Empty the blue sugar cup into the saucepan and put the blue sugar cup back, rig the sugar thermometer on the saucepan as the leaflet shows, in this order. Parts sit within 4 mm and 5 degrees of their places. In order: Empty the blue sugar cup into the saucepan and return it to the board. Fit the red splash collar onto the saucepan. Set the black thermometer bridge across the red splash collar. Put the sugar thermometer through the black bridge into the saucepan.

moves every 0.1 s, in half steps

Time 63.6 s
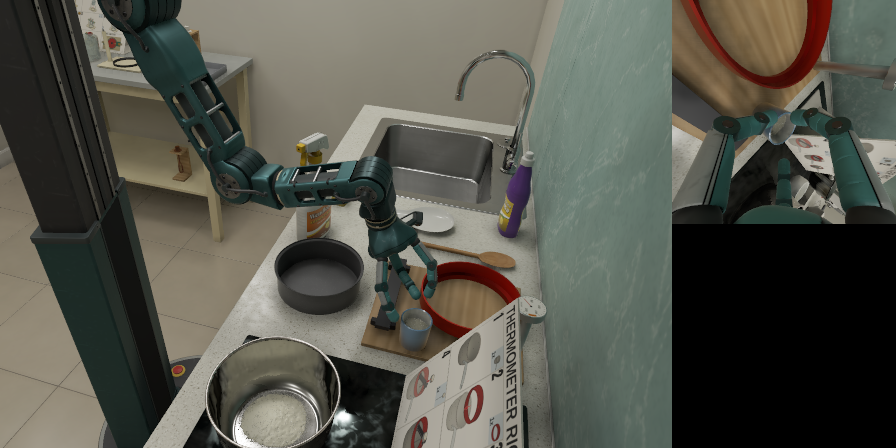C535 R545659419549575455514442420057t500482652i515509653m435537652e459618454

R509540485
R508534484
R507530485
R505524489
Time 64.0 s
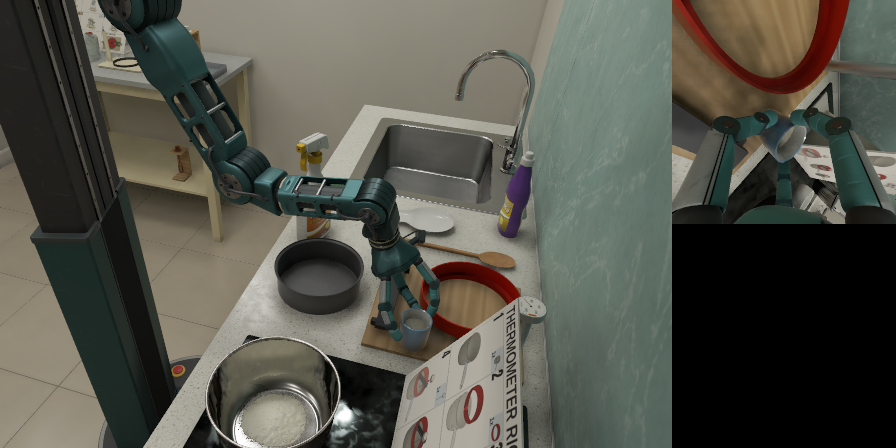C535 R547667415549575455514442420057t500482652i515509653m435537652e460617452

R502514492
hold
Ri500500499
R499500502
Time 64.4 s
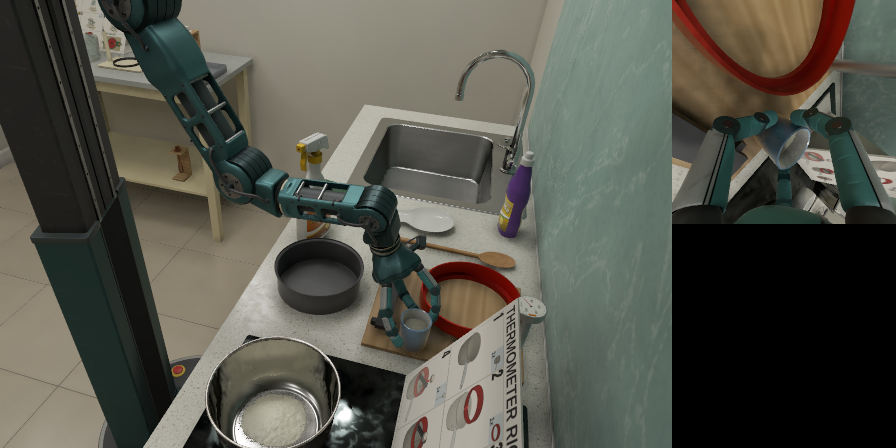C535 R548669414549574455514442420057t500482652i515509652m435537652e461616452

Ri500500499
Ri500500501
hold
hold
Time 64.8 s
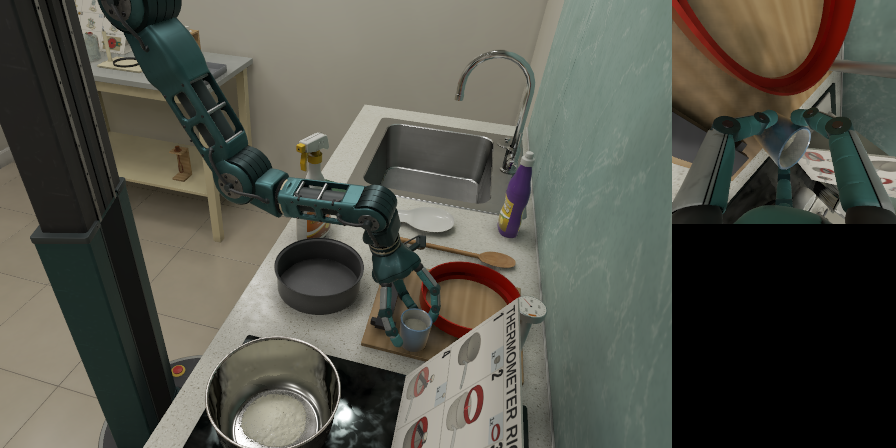C535 R548669415549574455514442420057t500482652i516509653m435537652e461617452

Rm515491502
Rm521488502
Rm521488501
Rm520488499
